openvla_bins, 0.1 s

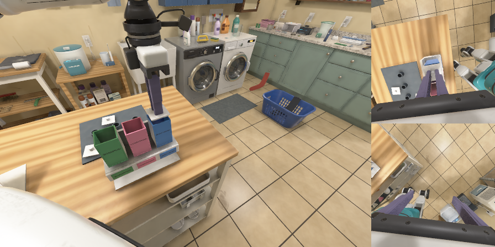R 348 48 160, 0 73 68, 92 27 -28, 128. L -81 -44 405, 0 73 68, 46 61 -65, 14. Head 23 43. Camera 468, 0 -73 -68

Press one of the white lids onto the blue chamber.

128 128 128 128 128 128 255 128 128 128 128 128 128 14 128 128
